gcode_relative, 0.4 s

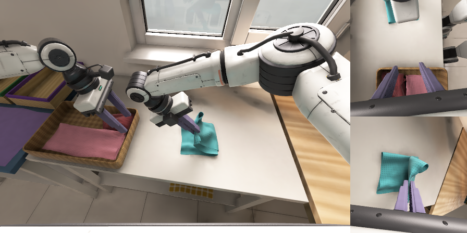R 436 -72 848, 2 -62 -79, 2 -79 62, 5. L 448 176 883, 0 -31 -95, -100 1 0, 58. Base. Head 0 52. Camera 145 0 1299, 61 0 -79, 0 -100 0

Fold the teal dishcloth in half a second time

T1 G91 G1 X-1.5 Y19.7 Z-46.6 A-3.6 B0.2 C0.3 S0.0
T2 G91 G1 X0.0 Y48.6 Z6.3 A4.4 B-0.1 C0.5 S57.8
